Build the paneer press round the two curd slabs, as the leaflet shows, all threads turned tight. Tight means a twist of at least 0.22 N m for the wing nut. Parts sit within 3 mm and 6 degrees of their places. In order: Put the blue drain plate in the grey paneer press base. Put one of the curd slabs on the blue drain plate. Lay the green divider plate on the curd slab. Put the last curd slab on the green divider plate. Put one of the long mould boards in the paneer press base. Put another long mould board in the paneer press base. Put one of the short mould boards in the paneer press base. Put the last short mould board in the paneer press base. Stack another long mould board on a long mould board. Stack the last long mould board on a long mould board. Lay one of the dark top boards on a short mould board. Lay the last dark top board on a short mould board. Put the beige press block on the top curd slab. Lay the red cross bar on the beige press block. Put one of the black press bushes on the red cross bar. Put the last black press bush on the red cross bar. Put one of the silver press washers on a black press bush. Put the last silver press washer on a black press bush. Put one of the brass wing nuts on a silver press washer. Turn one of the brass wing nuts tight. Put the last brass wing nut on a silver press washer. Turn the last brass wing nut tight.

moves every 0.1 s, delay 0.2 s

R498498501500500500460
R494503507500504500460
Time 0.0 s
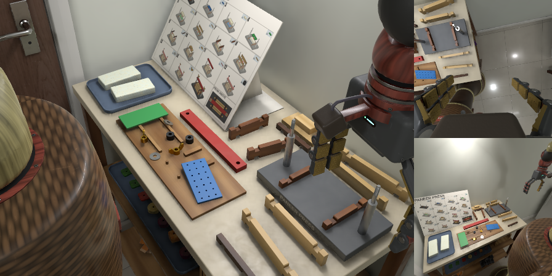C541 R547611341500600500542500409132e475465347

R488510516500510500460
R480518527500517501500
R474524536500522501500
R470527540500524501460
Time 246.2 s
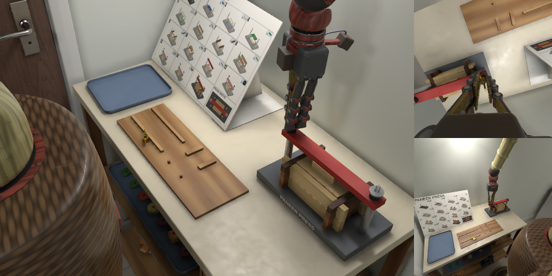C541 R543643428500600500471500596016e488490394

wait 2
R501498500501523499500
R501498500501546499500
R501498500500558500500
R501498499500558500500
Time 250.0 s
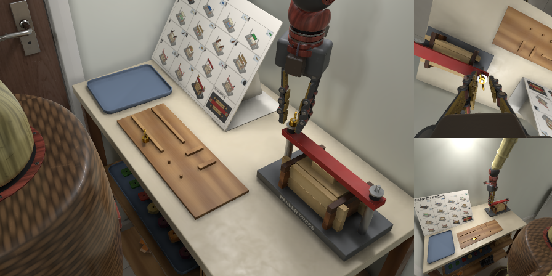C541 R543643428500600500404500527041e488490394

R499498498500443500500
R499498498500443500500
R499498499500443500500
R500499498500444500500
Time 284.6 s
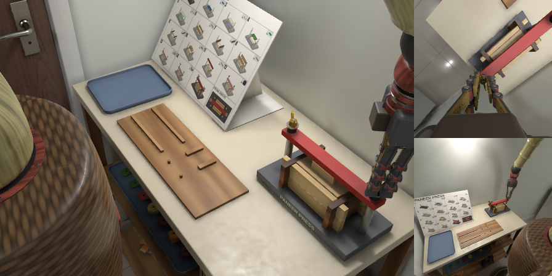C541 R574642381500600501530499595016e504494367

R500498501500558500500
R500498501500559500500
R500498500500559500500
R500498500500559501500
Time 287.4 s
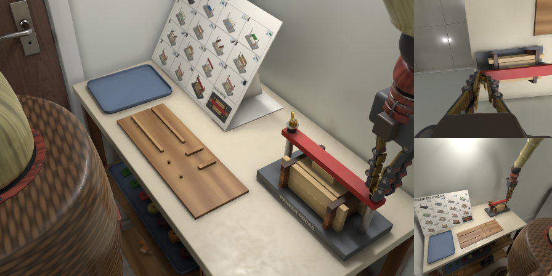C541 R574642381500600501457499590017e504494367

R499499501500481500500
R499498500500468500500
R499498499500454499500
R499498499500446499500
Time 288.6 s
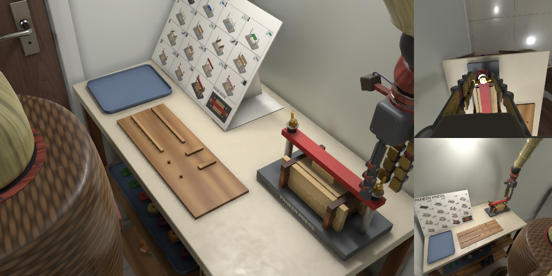C541 R574643381500600501425501433048e504494367

R499499500500445500500
R499499500500444499500
R499498500500444499500
R498498500500444499500
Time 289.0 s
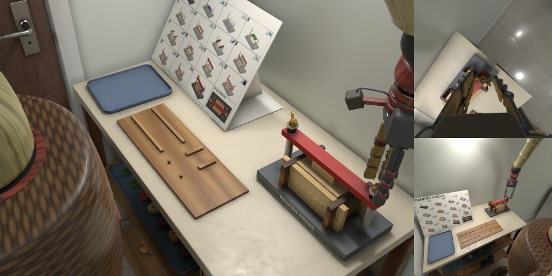C541 R574643381500600501506501400048e504495367

R499498500500445499500
R498499500500445500500
R499498500500445499500
R499499500500444499500
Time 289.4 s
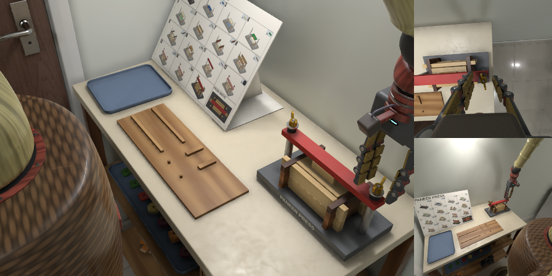C541 R574642381500600501568501427048e504495367

R499498500500444499500
R498498500499444499500
R498498500500445499500
R498499500500445499500
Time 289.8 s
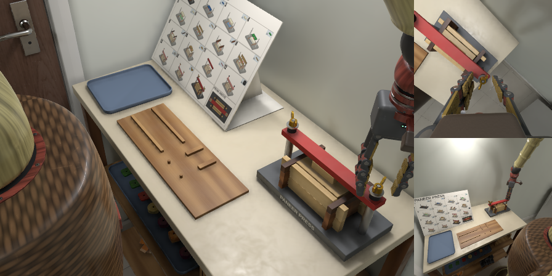C541 R574642381500600501600500508048e504495367

R499499500500444499500
R499498500500444499500
R499498500500445499500
R498498500500445499500
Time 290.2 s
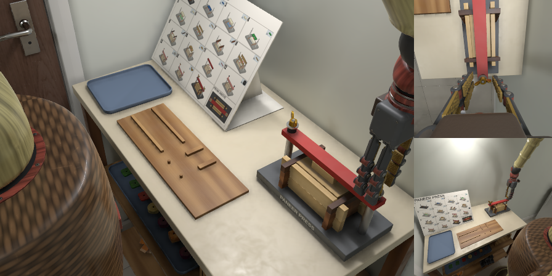C541 R574643382500600501571499570048e504495367

R498498500500448499500
R499498500500466500500
hold
R499498499500498500500
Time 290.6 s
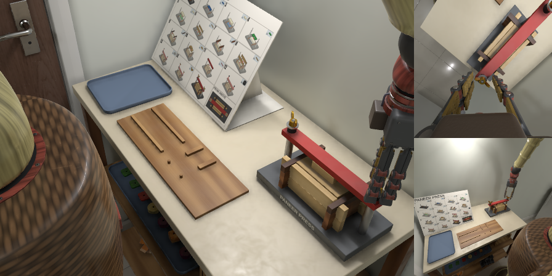C541 R574642382500600502512498599048e504495367

R499498499500500500462
hold
hold
hold
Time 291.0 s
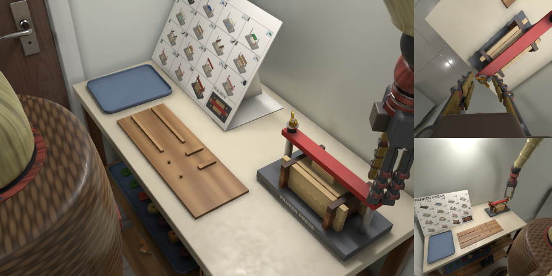C541 R574642381500600502510499599045e504495367

hold
hold
R500498502500500499500
hold
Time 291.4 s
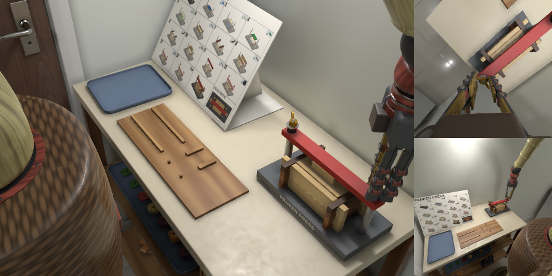C541 R574643381499600502510499599017e504495367

hold
hold
R500498501500500499494
hold
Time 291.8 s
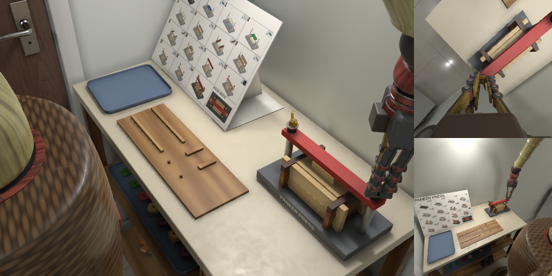C541 R574643381500600501510499599016e504495367

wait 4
R500498501500523500500
R500498502500546500500
R500498501500558500500
R500498501500559500500
R500498501500559501500
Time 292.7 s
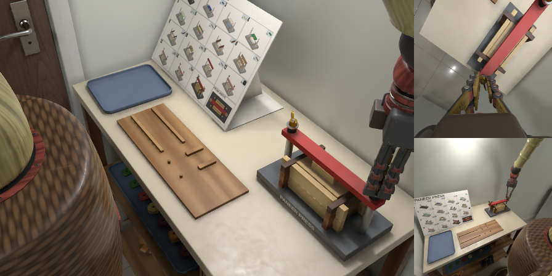C541 R574643381500600501557499582016e504495367

R500498500500558501500
R500498500500558501500
R499498500500559500500
R499498500500559501500
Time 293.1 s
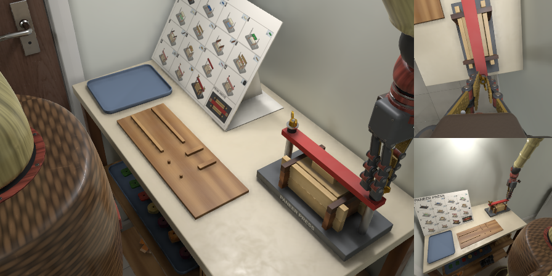C541 R574643381500600501599500513016e504495367

R499498500501558501500
R498498499501558501500
R498498499501558501500
R498498499500558501500
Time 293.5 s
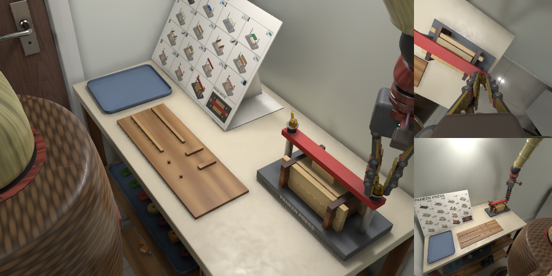C541 R574643381500600501576500435016e504495367

R497498499500558501500
R497498500501558501500
R497498500501558501500
R497498500501558501500
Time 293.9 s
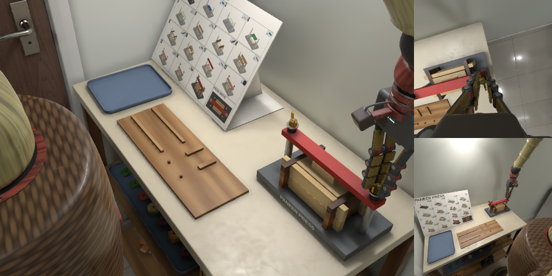C541 R575643381501600501504501400016e504495367

R497498500501558501500
R497498501501558501500
R497498501501558501500
R497498501501558501500
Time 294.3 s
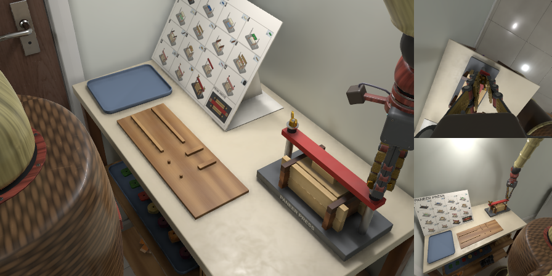C541 R575643381500600501429501429016e504495367

R497498502501558501500
R497498502500558501500
R497498502500558501500
R498498502500558500500
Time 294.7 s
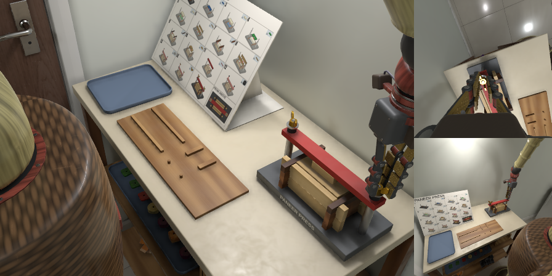C541 R574643381500600501400500494016e504495367

R498498503500558500500
R498498503500558500500
R499498503500554500532
R499498502
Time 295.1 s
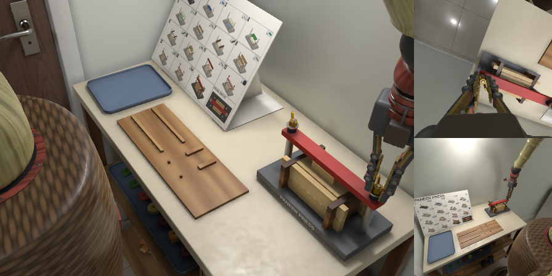C541 R574643381500600501428499569016e504495367

R499498502501503500500
R499498502501487500500
R499498502500481500500
R499499501500467499500
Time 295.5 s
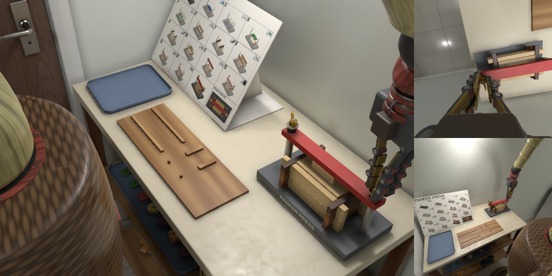C541 R574643381500600501454499589017e504495367

R499499500500452499500
R498498499500444499500
R499498499500443499500
R499498499500444500500
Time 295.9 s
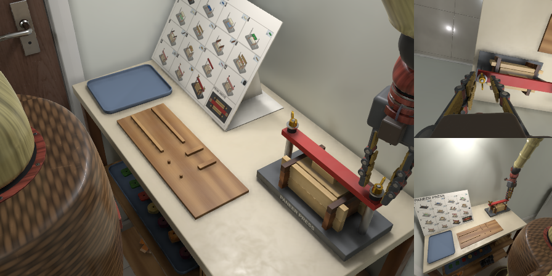C541 R574643381500600501410500544048e504495367

R499498499500444500500
R499498500500443499500
R499499500500443499500
R499498500500443499500
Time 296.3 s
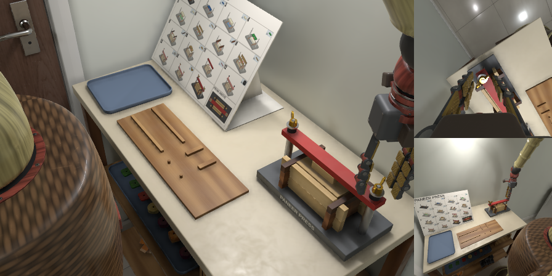C541 R574643381500600501403500475048e504495367

R499498500500444499500
R499498500500444499500
R499499500500447500500
R499498500500466500500
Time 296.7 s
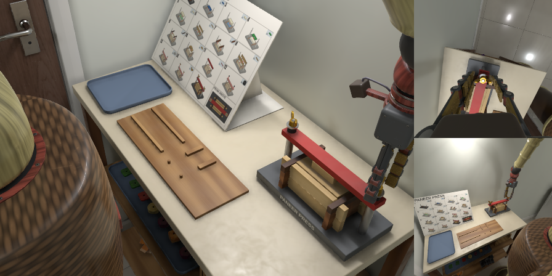C541 R574643381500600502460502408048e504495367

R499498499500486500500
hold
R499499500500500500462
Re506501502
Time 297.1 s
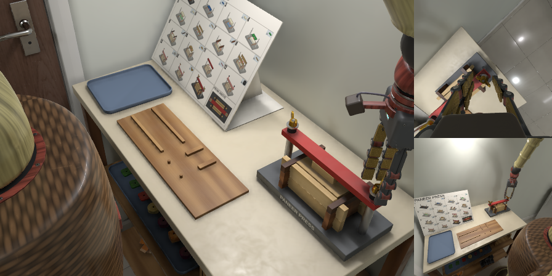C541 R574643381500600502490502400048e504495367

hold
hold
hold
hold
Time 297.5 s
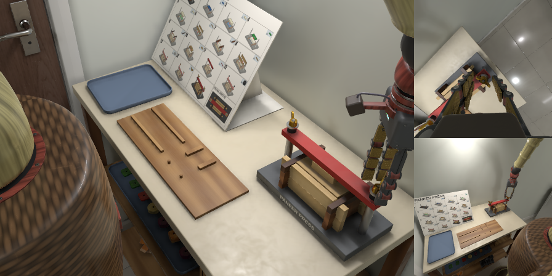C541 R574643381500600502490501401037e505495367

hold
R497499498
hold
hold
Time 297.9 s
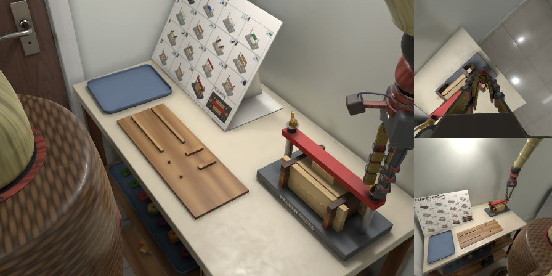C541 R574643381499600501490501401016e505495367

hold
R499498501500500499494
hold
hold
hold
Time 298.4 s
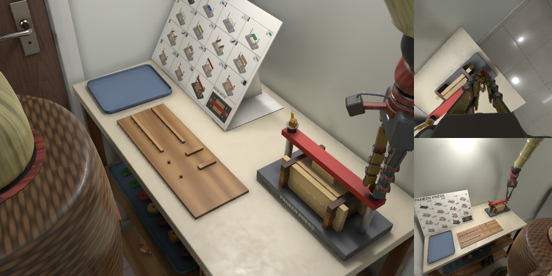C541 R574643381500600501490501401015e505494367

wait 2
R499498501500520500500
R499498501500539501500
R499498501500549501500
R499498500500550500500
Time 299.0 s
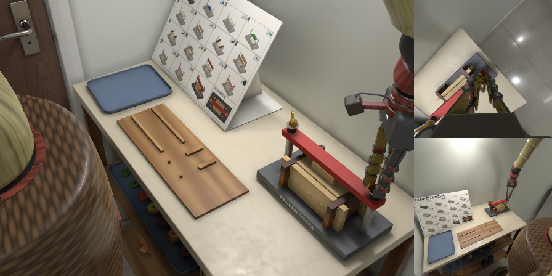C541 R574643381500600501465501406015e505495367

R498498500500550500500
R498498500500549500500
R498498500501549500500
R498498500501549500500
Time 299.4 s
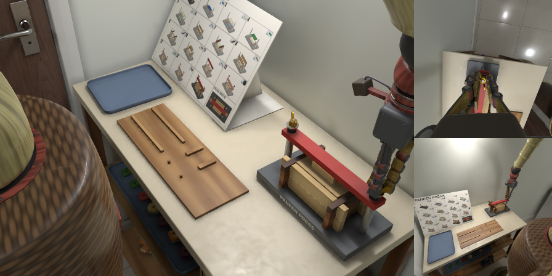C541 R574643381500600501417500444015e505494367

R498499500500549500500
R498499500500549501500
R498499500500549500500
R498499500500548500500
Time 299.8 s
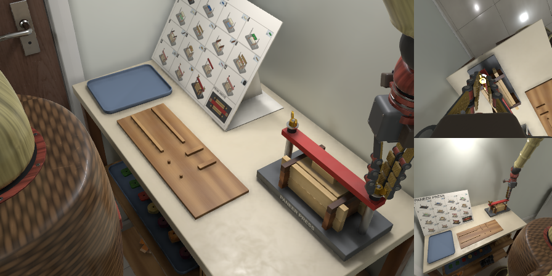C541 R574643381500600501401500511015e505494367

R498499500500541501500
R498499500500532501500
R497499500500519500500
R497499500500508499504
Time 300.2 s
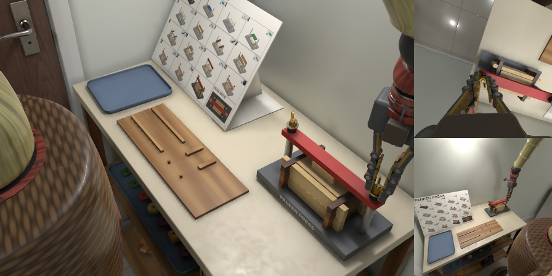C541 R574643381500600502428499569015e505495367

hold
hold
hold
hold
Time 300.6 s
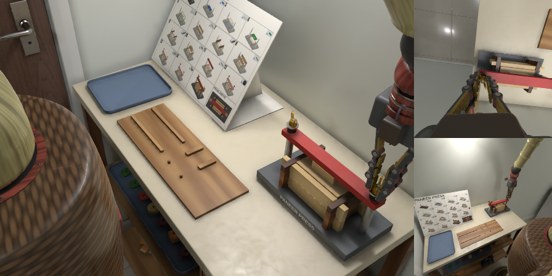C541 R574643381500600502432499573016e505494367

hold
R497499500499507500500
R497499500499512500500
R497499500500510500500
R497499501500505500500
hold
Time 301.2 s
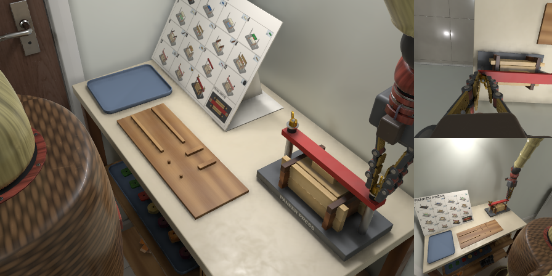C541 R574643381500600502440499580016e505494367

hold
R497499501499502500514
hold
hold
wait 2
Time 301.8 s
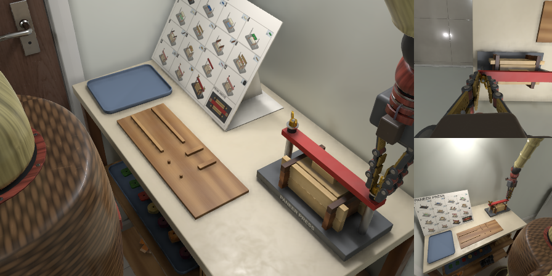C541 R574643381500600502440498580017e505494367

hold
hold
hold
hold
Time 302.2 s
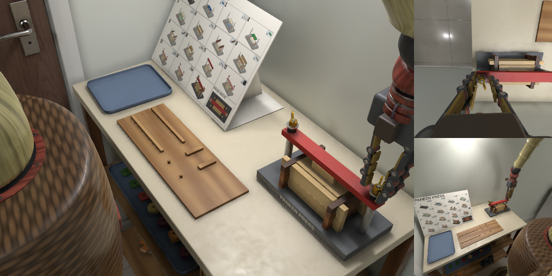C541 R574643381500600501441499581031e505495367

hold
R498484499500500500540
R497468499
R491453498
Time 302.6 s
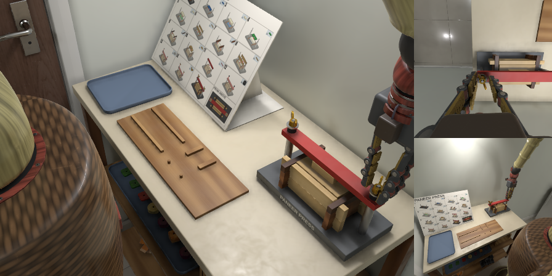C541 R574642381499600501441499581031e504494367

R481449496
R477449496
R477454496
R482466497
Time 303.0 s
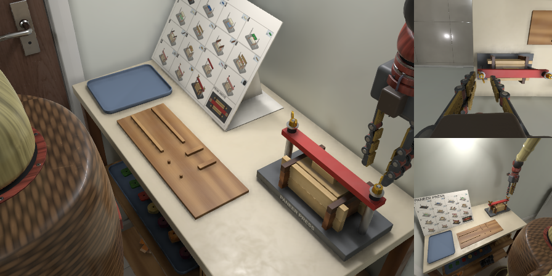C541 R568622380501600501441499581049e493479365

R488477498
R494489499
R497495499
hold
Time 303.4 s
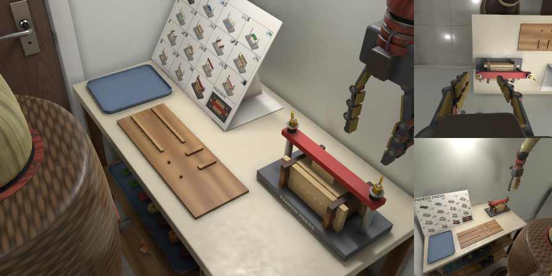C541 R563612379500600501441499581071e485472364

R499498499
hold
hold
hold
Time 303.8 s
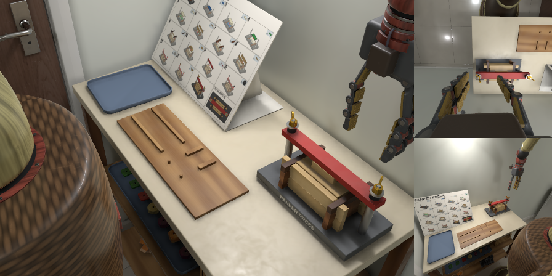C541 R563612379500600501441499581071e485472364

hold
hold
hold
hold
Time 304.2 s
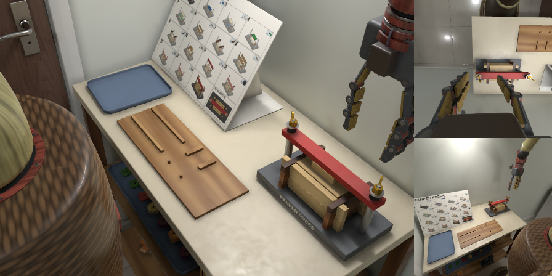C541 R563612379500600501441499581070e485472364

hold
hold
hold
hold
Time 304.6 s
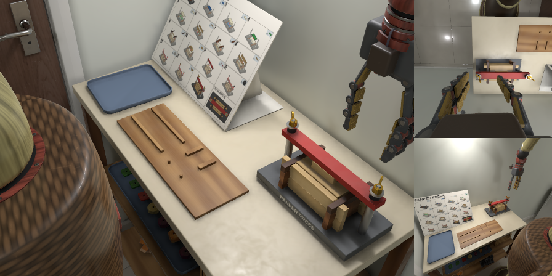C541 R563612379500600501441499581071e485472364

done
